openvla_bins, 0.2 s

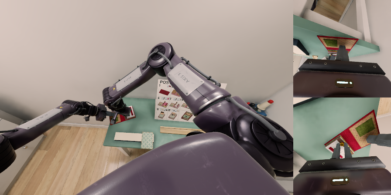R -156 126 714, 4 45 89, -98 -16 13, 12. L -252 128 735, 63 29 72, -33 -74 58, 0. Base. Head -29 52. Camera 1481, 0 -62 -79

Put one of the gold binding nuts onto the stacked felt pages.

128 129 130 128 128 128 18 128 128 128 128 128 128 3 128 128 128 128 128
